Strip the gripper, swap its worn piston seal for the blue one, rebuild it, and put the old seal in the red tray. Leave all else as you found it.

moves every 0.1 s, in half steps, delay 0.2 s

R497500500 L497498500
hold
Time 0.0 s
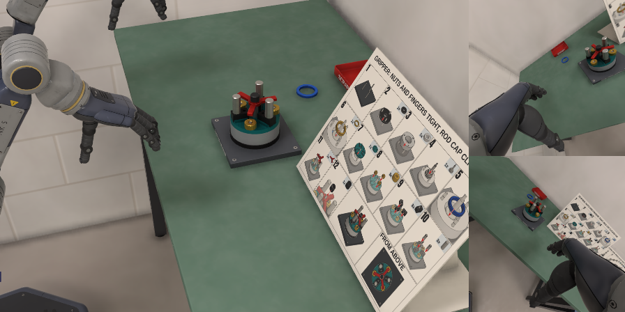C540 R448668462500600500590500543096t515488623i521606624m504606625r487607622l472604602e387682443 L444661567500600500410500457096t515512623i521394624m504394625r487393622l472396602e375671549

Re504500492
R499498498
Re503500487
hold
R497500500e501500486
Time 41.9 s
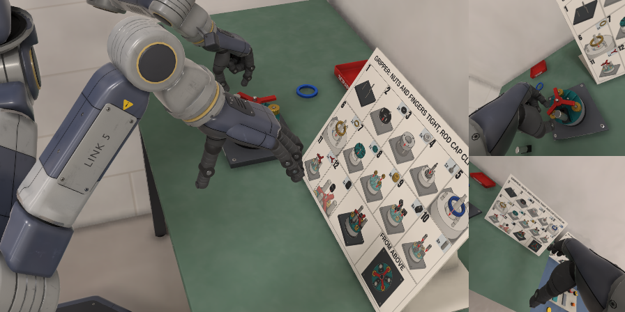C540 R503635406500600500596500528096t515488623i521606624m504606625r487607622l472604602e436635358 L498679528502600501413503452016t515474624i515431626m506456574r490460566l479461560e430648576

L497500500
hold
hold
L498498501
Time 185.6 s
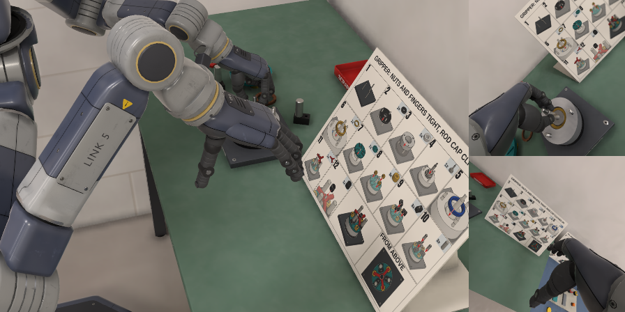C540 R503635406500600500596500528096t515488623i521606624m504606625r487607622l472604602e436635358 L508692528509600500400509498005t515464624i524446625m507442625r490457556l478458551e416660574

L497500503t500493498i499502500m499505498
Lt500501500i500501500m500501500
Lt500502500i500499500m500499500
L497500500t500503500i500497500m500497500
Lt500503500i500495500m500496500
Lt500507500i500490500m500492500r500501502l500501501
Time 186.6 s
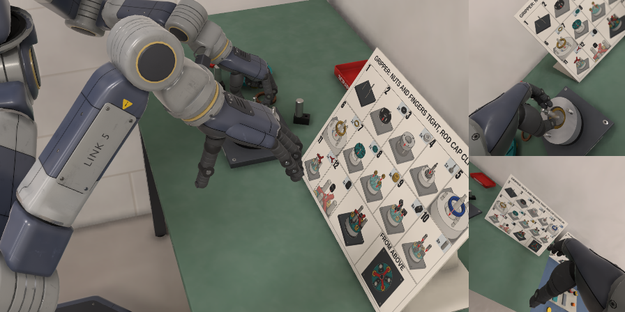C540 R503635406500600500596500528096t515488623i521606624m504606625r487607622l472604602e436635358 L508693527509600501400509498030t515476625i524432625m507430626r490459558l479460553e416660574

Ll500500502
hold
Lr500500502
Ll500500502
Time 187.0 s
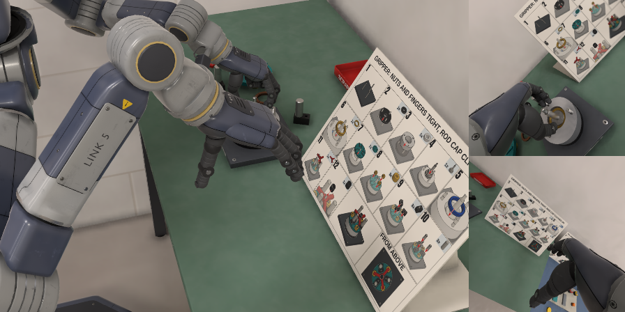C540 R503635406500600500596500528096t515488623i521606624m504606625r487607622l472604602e436635358 L508693527509600500400509498040t515481625i524426625m507425625r490459563l478461556e416660574

hold
Lr500501501
Ll501500501
L498494501l501500501
L498488501
L498484517501502502500t500508500i500491501m499492501
L500486541501506504500t500516500i500483501m499483501
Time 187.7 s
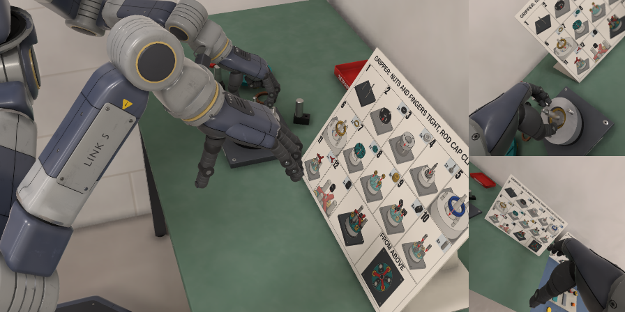C540 R503635406500600500596500528096t515488623i521606624m504606625r487607622l472604602e436635358 L508692527509600500400509498041t515481625i524426625m507425625r490460566l479461559e416660574

L502494563499508506500t500524500i500476500m500476500e484476531
L503506573499510506500t500520499i499481499m500480499e480476532
L503514576499510506500m500489499e479480528
L503516576499508506500m500496500e482482522
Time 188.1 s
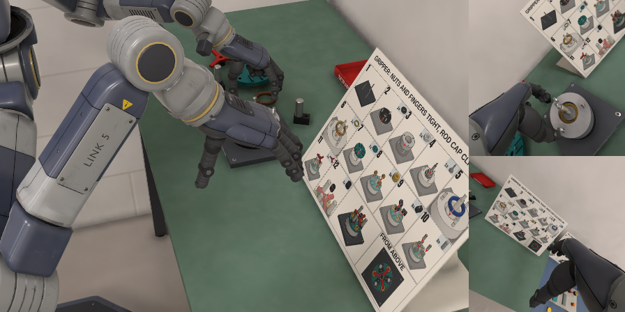C540 R503634406500600500596500528096t515488623i521606624m504606625r487607622l472604602e436635358 L509690537506600501400506502079t514500625i524406626m506406626r490460566l479461559e414657578

L503514573501508504500i500499500e487482521
L503514573501510504500
L503516573501510507500
L504514574501508507500
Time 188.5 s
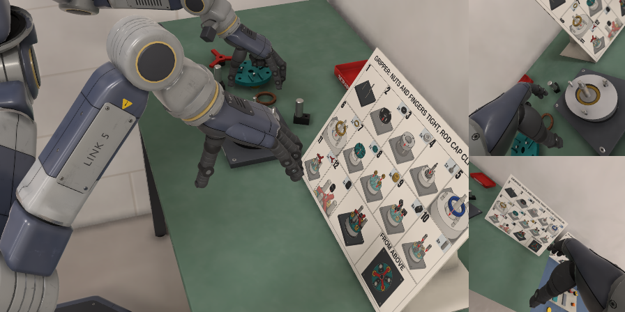C540 R503635406500600500596500528096t515488623i521606624m504606625r487607622l472604602e436635358 L510694553501600501400501510094t515507624i523399625m506399625r490460566l479461559e410653583

L503516573501508504500
L503516573501508504500
L503514573502510506500e513478510
L503514573501510507500e516478507
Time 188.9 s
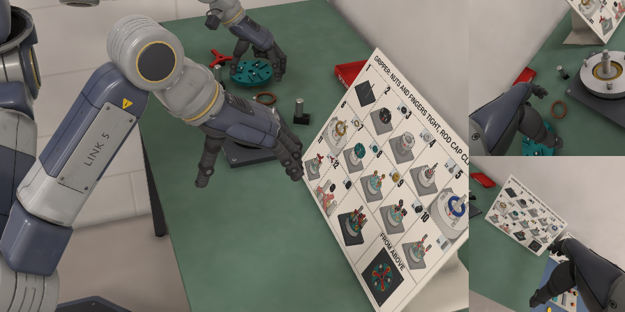C540 R503634406500600500596500528096t515488623i521606624m504606625r487607622l472604602e436635358 L510698569497600501401497516094t515508624i523399625m506399625r490460566l479461559e410649586

L503514567499508506500e520484502
L503514560501508504500e521486501
L500508544503506503500
L498504523
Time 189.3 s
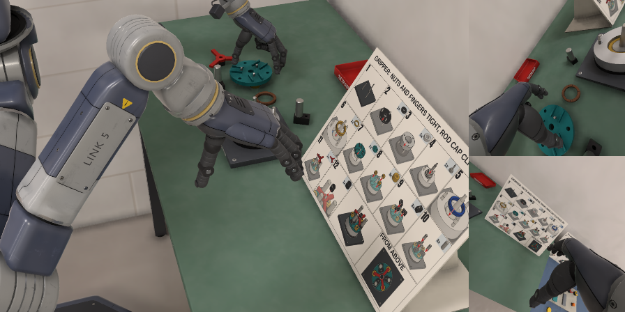C540 R503634406500600500596500528096t515488623i521606624m504606625r487607622l472604602e436635358 L511701585492600501403492523094t515508624i523399625m506399625r490460566l479461559e413645588

L498502507
L498500501500500500500
hold
hold
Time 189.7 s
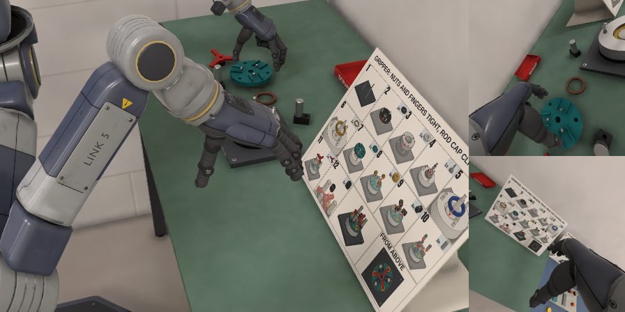C540 R503634406500600500596500528096t515488623i521606624m504606625r487607622l472604602e436635358 L511702589491600502404490525094t515508624i523399625m506399625r490460566l479461559e415644588

L495510497500504500500
L493520495500508500500
L495524497
L496520498
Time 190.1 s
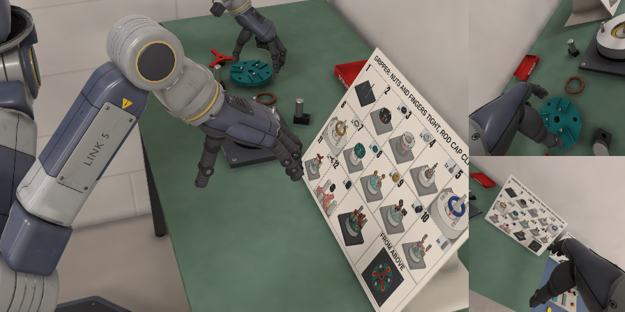C540 R503634406500600500596500528096t515488623i521606624m504606625r487607622l472604602e436635358 L511704589491600502404490527094t515508624i523399625m506399625r490460566l479461559e415644587

L499516498
L500512500
L499506506
L500502510
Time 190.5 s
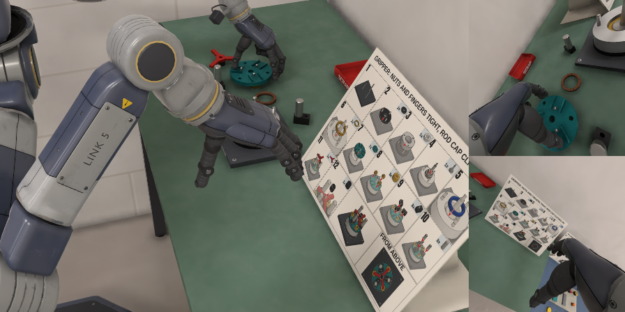C540 R503634406500600500596500528096t515488623i521606624m504606625r487607622l472604602e436635358 L511708589491600502405490529094t515508624i523399625m506399625r490460566l479461559e415646586

L499502508
Lt499499501
hold
L497502503t499492501i500505500m500505500
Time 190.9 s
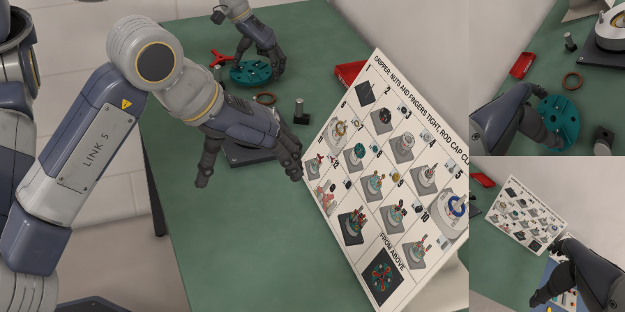C540 R503634406500600500596500528096t515488623i521606624m504606625r487607622l472604602e436635358 L511709590490600502405490528095t516508624i523399625m506399625r490460566l479461559e416646586

L497502503t498494500
Lt498495500i500505500m500505500
Lt498494500i500504500m500505500
Lt498493501i500505500m500505500
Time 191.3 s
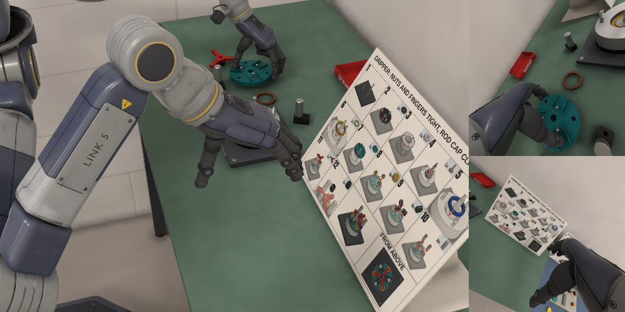C540 R503634406500600500596500528096t515488623i521606624m504606625r487607622l472604602e436635358 L511709590490599503405490528088t517506624i523404625m506403625r490460566l479461559e417646586

Lt498492501i500505500m500505500
Li500499500m500505500
Lm500499500
Lm500499500
Lt498492501
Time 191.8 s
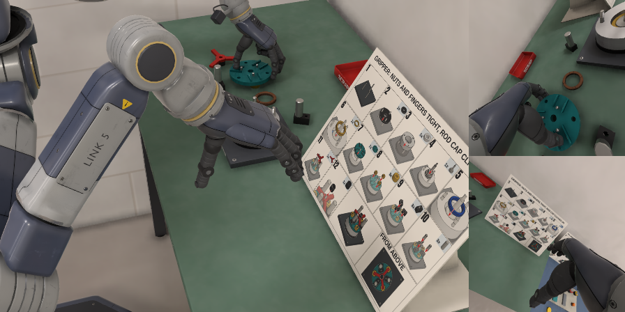C540 R503635406500600500596500528096t515488623i521606624m504606625r487607622l472604602e436635358 L511709590490599503405490528083t517505624i524406625m506408625r490460566l479461559e417646586

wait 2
Lt499490501i500504500m500504500
Lt499477501i500511501m500510499r500500497l500500498
Lt500463499i499517501m500517498
Lt501462498i499517501m500517498r500500497l501500497
Lt501462496i499518500m500517498r500500497l501499497
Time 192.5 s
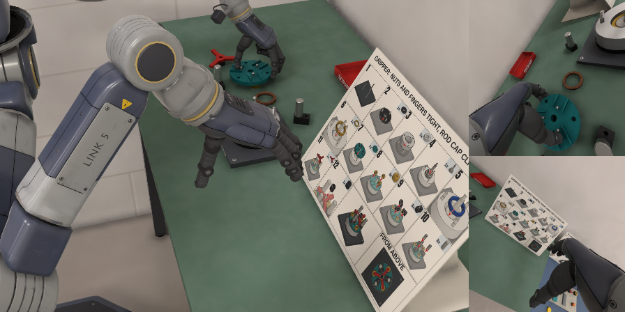C540 R503634406500600500596500528096t515488623i521606624m504606625r487607622l472604602e436635358 L511709590490599503405490528079t516502624i524407625m506408625r490460565l479461559e417646586

Lt501463496r500500497
Lr500500497l500500498
Lr500500497l500500498
hold
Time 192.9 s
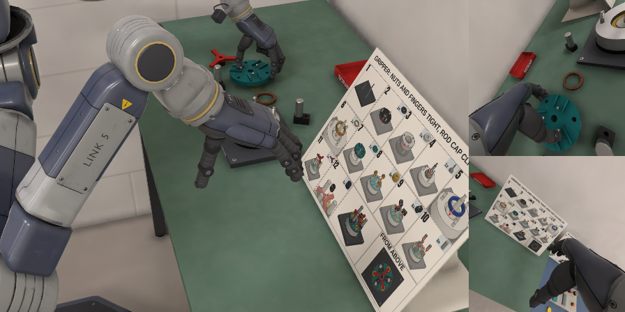C540 R503635406500600500596500528096t515488623i521606624m504606625r487607622l472604602e436635358 L511708590490599503405489528074t516498625i524409626m506410625r490460561l479460555e417646586

L497500500r500499497l500499498
L497490500
L497472484500498497500
L497450456500492497500t502464496m499518497r499499499l500499499
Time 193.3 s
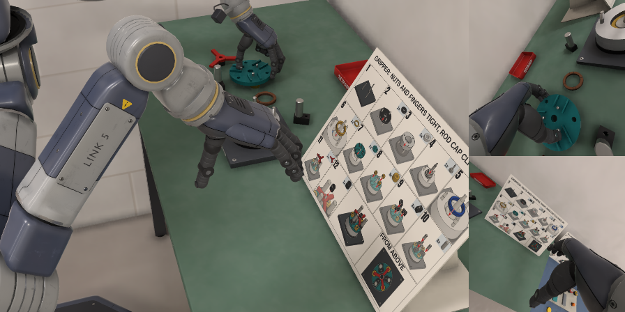C540 R503635406500600500596500528096t515488623i521606624m504606625r487607622l472604602e436635358 L511708590489599503405489528073t516497625i524409626m506410625r490459558l479460553e417646586

L497438430500484497500e486486514
L499440410500480500500e496484511
L498444400498478501500t503465496r500499499l500500499e510490502
L500448399498478501500e522490498
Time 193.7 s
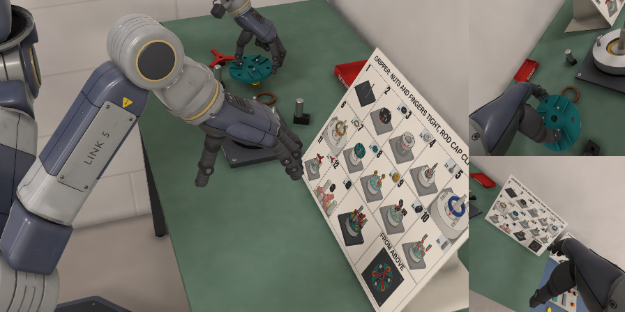C540 R503634406500600500596500528096t515488623i521606624m504606625r487607622l472604602e436635358 L511698579491600502402491520073t516497625i524409626m506410625r490458557l478458552e413644588

L500448402498478501500e532488495
L498448400498478501500e542486488
L499452398498476501500e552488481
L499464395498476501500e560492472
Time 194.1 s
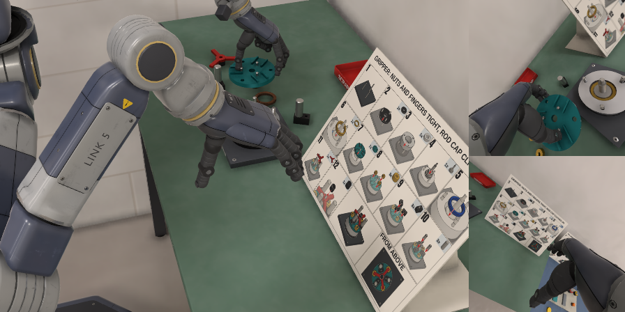C540 R503635406500600500596500528096t515488623i521606624m504606625r487607622l472604602e436635358 L512687557490600500401490504073t517497625i524409626m506410625r490458556l478458551e417642588

L500480402500478500500e559496465
L498492419500480500500e552498465
L497498446498486501500
L497500474
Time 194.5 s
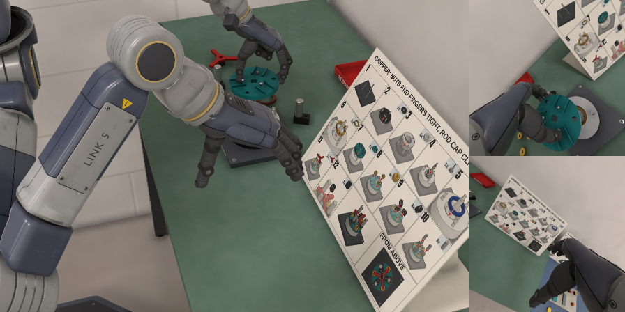C540 R503634406500600500596500528096t515488623i521606624m504606625r487607622l472604602e436635358 L512681538490599499401490489073t517497625i524409626m506410625r490458556l478458551e428641583

L498498494
L497498500
hold
hold
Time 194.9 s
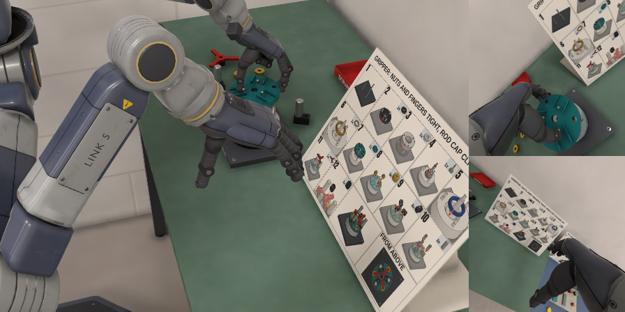C540 R503635406500600500596500528096t515488623i521606624m504606625r487607622l472604602e436635358 L512681530490599498402489482073t517497625i524409626m506410625r490458556l478458551e433641579

Lt500465496m500517498r500499500
hold
hold
L497504505493494501500
L498512507488490502500
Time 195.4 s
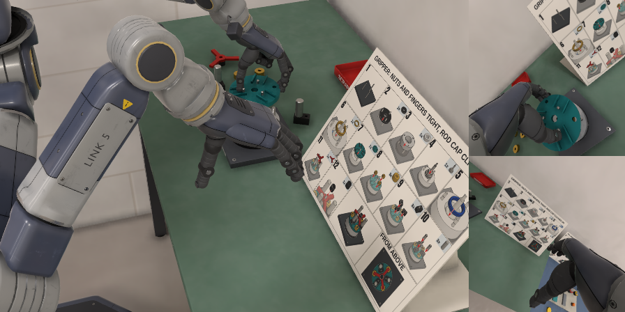C540 R503635406500600500596500528096t515488623i521606624m504606625r487607622l472604602e436635358 L512681530490599498402489483073t516497625i524409626m506410625r490457556l478458551e433641579

L498520504493492501500
L497524500497496500500
L497516500
L497506500
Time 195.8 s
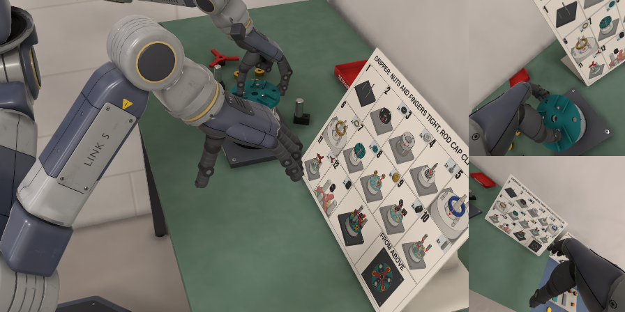C540 R503635406500600500596500528096t515488623i521606624m504606625r487607622l472604602e436635358 L512685530489599492403488478073t516497625i524409626m506410625r490457556l478458551e431643579

hold
L497498503
hold
hold
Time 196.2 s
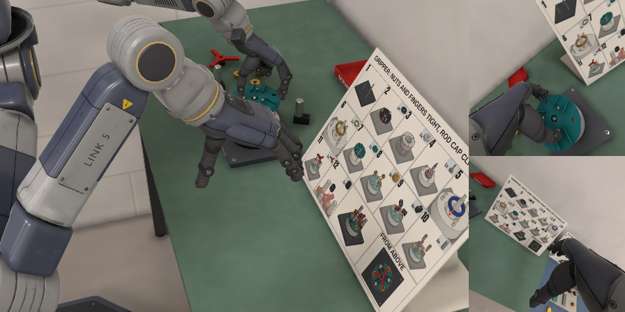C540 R503635406500600500596500528096t515488623i521606624m504606625r487607622l472604602e436635358 L512687530489599492403488478073t516497625i524409626m506410625r490457556l478458551e431645578

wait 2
L497500503499498498500
L497504503
L496506501
L497508500
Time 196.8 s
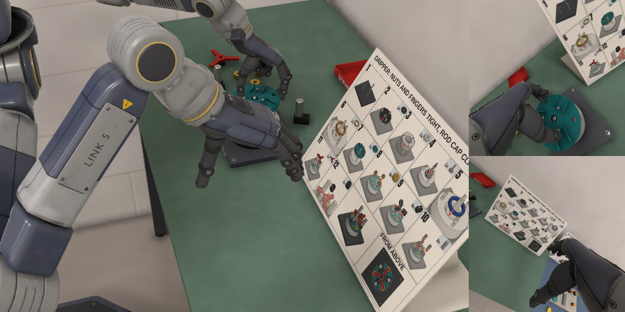C540 R503635406500600500596500528096t515488623i521606624m504606625r487607622l472604602e436635358 L512687530490599491403488477073t516497625i524409626m506410625r490457556l478458551e430645578

L498510501
L497510503t502465496i498518499
L497508503
L498508501
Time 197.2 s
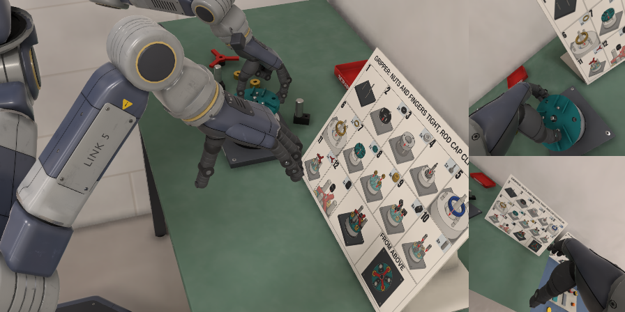C540 R503635406500600500596500528096t515488623i521606624m504606625r487607622l472604602e436635358 L512690530490599491403488477073t516497625i524409626m506410625r490457556l478458551e430646578

L498510501
L496508501e500498500
L496508501e498498501
L498508501e499502498
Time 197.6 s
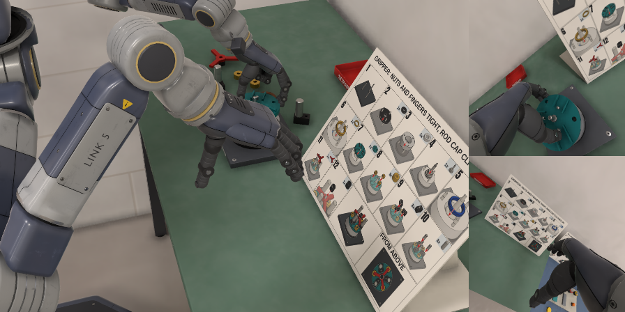C540 R503635406500600500596500528096t515488623i521606624m504606625r487607622l472604602e436635358 L512692530490599491403488477073t516497625i523409626m506410625r490457556l478458551e429648577

L498510501e500504497
L497510503e499504498
L497510503e499504498
L497510503e499504498
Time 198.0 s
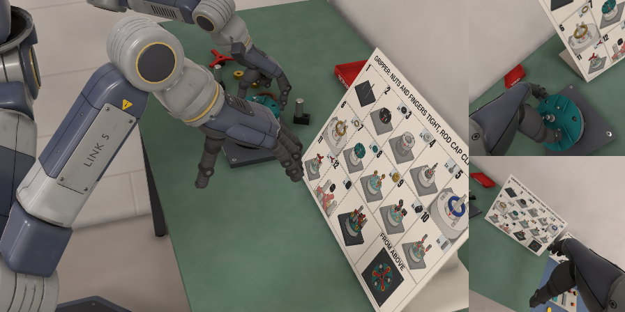C540 R503635406500600500596500528096t515488623i521606624m504606625r487607622l472604602e436635358 L512694530490599491403488477073t517497625i523409626m506410625r490457556l478458551e429648577

L497508503e500504497
L497508503e499504496
L497508503e499504496
L497506503e500502497
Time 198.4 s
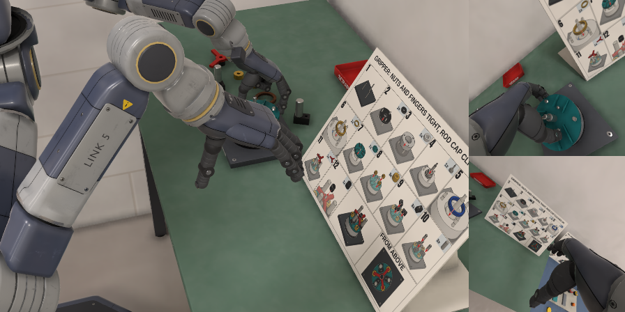C540 R503635406500600500596500528096t515488623i521606624m504606625r487607622l472604602e436635358 L512697530490599491403488477073t517497625i524409626m506410625r490457556l478458551e428649577

Le502500499
hold
hold
L497502503t500482500i499509501m500509500
Lt500499500i500500501m500501500
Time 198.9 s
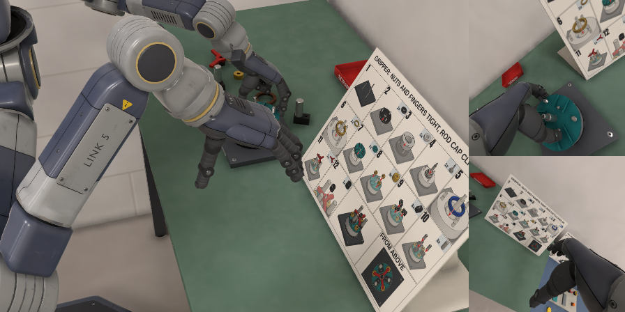C540 R503635406500600500596500528096t515488623i521606624m504606625r487607622l472604602e436635358 L512698530490599491403488477073t517497625i524409626m506410625r490457556l478458551e428649576

Lt500501500i500498500m500498500
Lt500503500i500498500m500497500
Lt499503500i500497499m500496500
Lt498508500i500492500m500491500r500501502l500501501
L497500500t497510499i500493500r500500504l501503503
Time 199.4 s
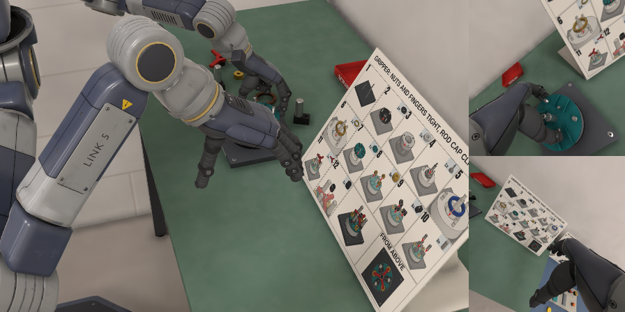C540 R503635406500600500596500528096t515488623i521606624m504606625r487607622l472604602e436635358 L512698531490599491403488477078t518500625i524406626m506407625r490457556l478458551e428649576

Lt496510498r500501504l501502505
Lt496506498r500502506
Lt496505498m500499500r500502505
Lt495503498r500501504l500499503
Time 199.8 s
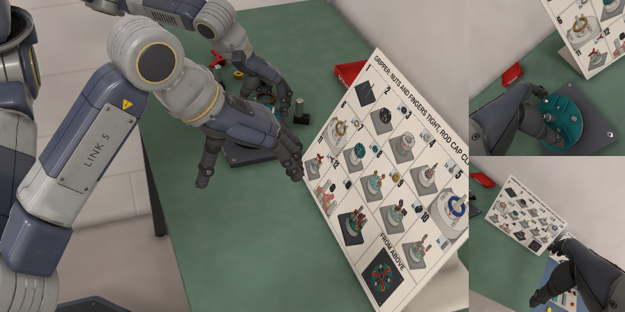C540 R503635406500600500596500528096t515488623i521606624m504606625r487607622l472604602e436635358 L512698530490599491403488477095t517509624i524399626m506399625r490458560l479461554e428650576

hold
Lt495500499r500500502l500500503
hold
Lt496498501
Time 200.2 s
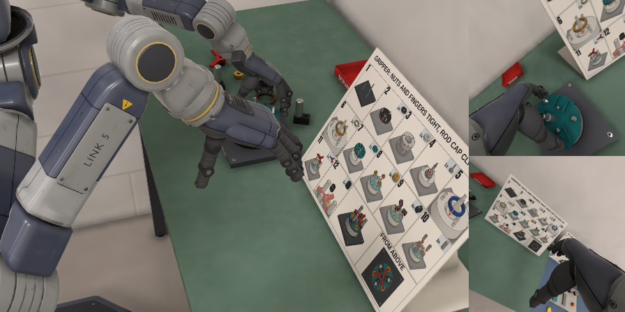C540 R503635406500600500596500528096t515488623i521606624m504606625r487607622l472604602e436635358 L512698530490599491403488477096t516512623i524399626m506399625r490459565l478460558e428650576

L497490503t497496501
L497472503t497494501
L497454503t498494501
L498442501t502499501e515474511
L497442500e516472510
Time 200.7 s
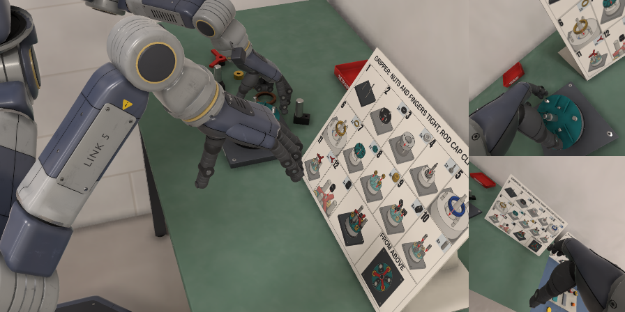C540 R503635406500600500596500528096t515488623i521606624m504606625r487607622l472604602e436635358 L512696530490599491404488477095t512508624i524399626m506399625r490459566l478461559e428649577

L497450500e514476507
L498464501
Lt501500500
L497496500
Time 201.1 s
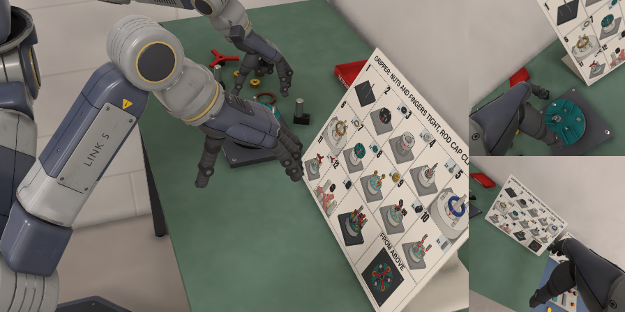C540 R503634406500600500596500528096t515488623i521606624m504606625r487607622l472604602e436635358 L512685531490599491403488477094t514507624i524399626m506399625r490459566l478461559e431644579

hold
hold
Lm500501500
Lt500501499i497498499m499514499
Lt500503499i494497499m498543484
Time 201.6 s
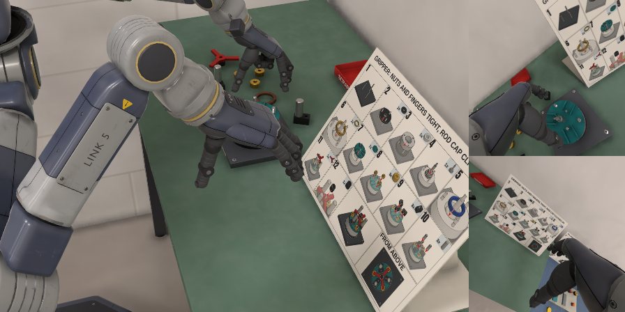C540 R503635406500600500596500528096t515488623i521606624m504606625r487607622l472604602e436635358 L512682530490599491403488477094t515507624i524399626m506399625r490459566l478461559e431643579

Lt500504499i493496498m499554461
Lt500504499i494497499m501540454
Lm502517465
hold
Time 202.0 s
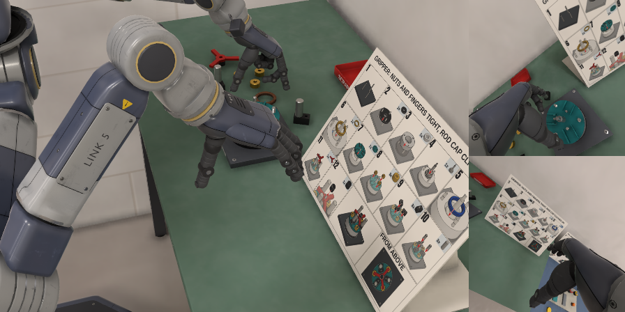C540 R503635406500600500596500528096t515488623i521606624m504606625r487607622l472604602e436635358 L512682530490599491403488477074t515511623i517396625m505448600r490459566l478461559e431643579

Lm500501494
Lm500500498
L498498501
L498494501
L498486501t500496501i500505501
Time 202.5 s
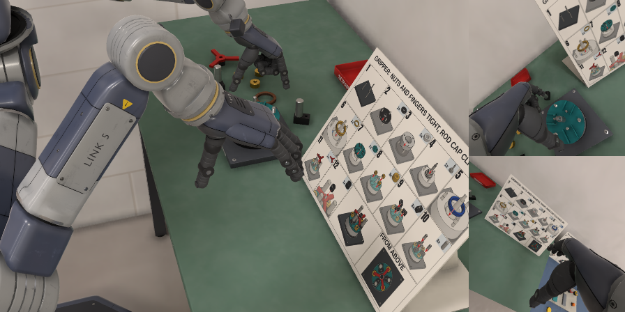C540 R503635406500600500596500528096t515488623i521606624m504606625r487607622l472604602e436635358 L512682530490599491403488477071t515512623i515395624m506456574r490459566l478461559e431643579

L498488523502496499500t500485502i500515502
L498500551502494499500t500484501i500517501
L498516569503492497500t500486500i500513500
L500526575502492496500t500490500i500511500e463510518
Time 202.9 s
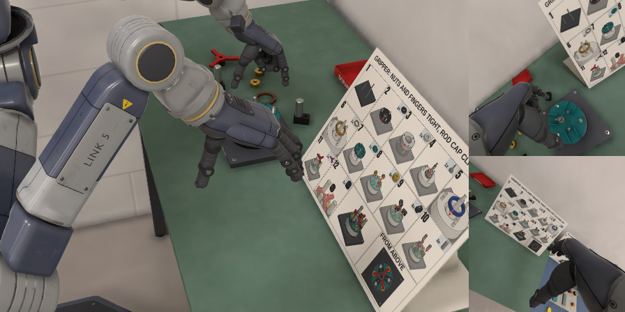C540 R503635406500600500596500528096t515488623i521606624m504606625r487607622l472604602e436635358 L512680531490599491403488477068t515510623i515398624m506456574r490459566l478461559e431642580

L498532577502492496500t500486500i500513500e463508518
L498534577503490497500t500485500i500513500e465510514
L498536577505490496500i500510500e468512508
L501534577505492496500t500498500e469512507
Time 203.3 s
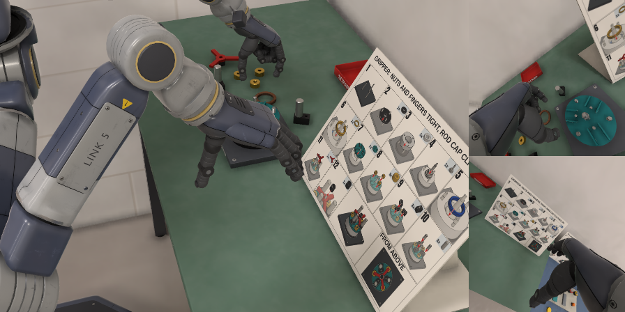C540 R503634406500600500596500528096t515488623i521606624m504606625r487607622l472604602e436635358 L512685548493599493405491470038t515490625i515418625m506456574r490459566l478461559e423644584

L500534575505492496500t500499500e474510506
L498534577505492496500t500502500e477508506
L498532577505490496500t501491498i501510498m500500499r500500499l501500499e480508504
L500532578503490497500t500499500i500501500m499500500r500501500l501500500e483508501
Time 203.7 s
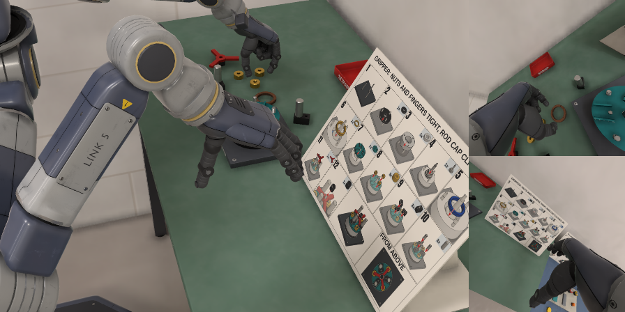C540 R503635406500600500596500528096t515488623i521606624m504606625r487607622l472604602e436635358 L513693565495600495407494463024t515481624i515428625m506456574r490459566l478461559e416647585

L500534575502492496500t501490498i501509498m500500499r500500499l500500499e487506500
L500534575503492495500t499502501i499495501m500500501r500500501l500500501e490504500
L499530568505492496500
L500526560503492497500
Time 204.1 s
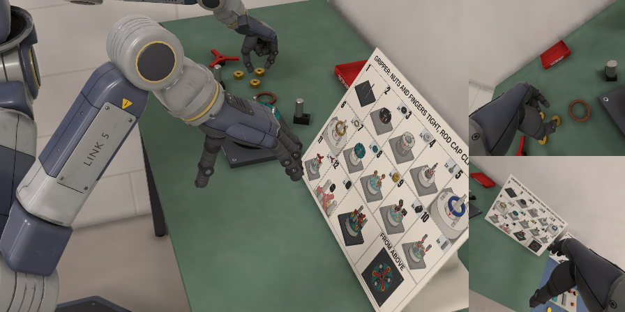C540 R503634406500600500596500528096t515488623i521606624m504606625r487607622l472604602e436635358 L513701582498600497410497457018t515477624i516432625m506456574r490460566l479461559e412648586

L499516540503494497500t500502500
L498506517
L498500504
L498500501
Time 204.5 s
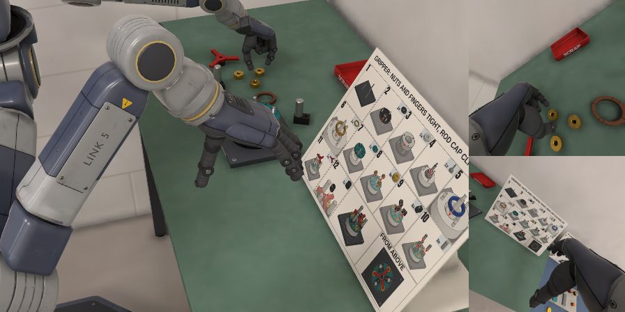C540 R503634406500600500596500528096t515488623i521606624m504606625r487607622l472604602e436635358 L513707595500600499412500452021t515478624i515429625m506456575r490460566l479461560e411649586

hold
hold
L497510500
L496522498
L497524497
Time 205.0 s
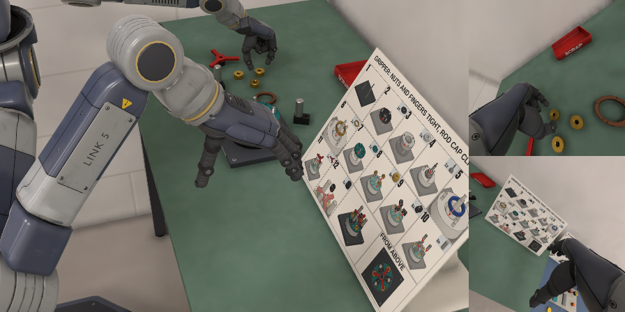C540 R503634406500600500596500528096t515488623i521606624m504606625r487607622l472604602e436635358 L513707595500600500412500452021t515478624i515429625m506456575r490460566l479461560e411649586

L499518498
L498508501
hold
hold
